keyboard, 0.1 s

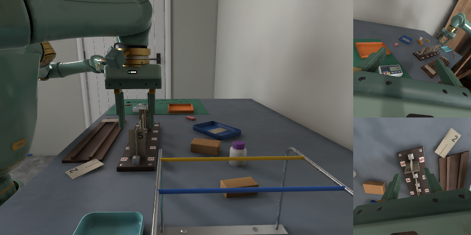R -86 138 475, 0 100 -1, -100 0 -4, 52. L -242 65 1020, 72 11 -68, -66 -16 -73, 110. Camera 237, 0 26 97, 100 0 0

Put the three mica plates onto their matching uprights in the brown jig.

R> a1 r4 w21
